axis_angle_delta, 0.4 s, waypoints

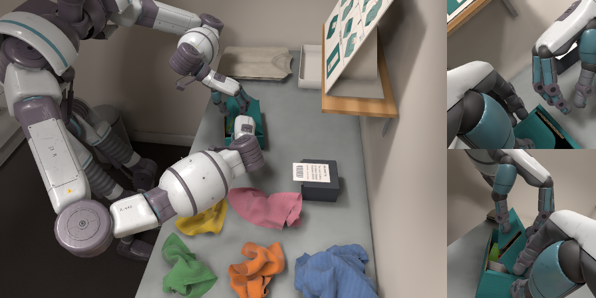R 593 -40 911, -22 43 -88, 5 90 43, 8, tips 22 44 153, 30 72 154, 6 72 154. L 561 48 954, 20 3 -98, -98 3 -20, 30, tips 21 -33 153, 29 -84 155, 6 -82 155. Base. Camera 774 -873 1728, -19 68 -71, 98 21 -7

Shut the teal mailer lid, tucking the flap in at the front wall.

right position: 8.4 1.0 -2.5; rotation: 0.17 -0.40 0.90 17.3; gripper: 0.9; thumb: 0.0 0.0 0.1; index: 0.0 0.0 0.0; middle: 0.0 0.0 0.0
left position: 0.1 0.0 -0.1; rotation: 0.05 0.59 -0.80 0.2; gripper: 1.5; thumb: -0.1 -0.5 -0.1; index: 0.1 0.4 -0.1
base: 0.0 0.0 0.0
